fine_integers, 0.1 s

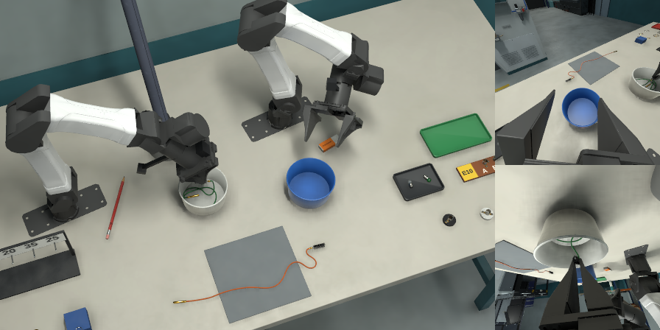R 174 19 76, 23 53 -82, -93 35 -3, 9. L 257 298 171, 67 -60 -44, -73 -65 -23, 75. Camera 988 -284 1582, -46 24 -86, 46 89 1
17446,1859,7614,-14793,21205,4296,884,25673,29789,17086,21813,-11750,15051,7500

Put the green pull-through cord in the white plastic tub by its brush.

17604,2324,4987,-15194,21741,3799,603,25677,29802,17092,21816,-11753,15053,7500
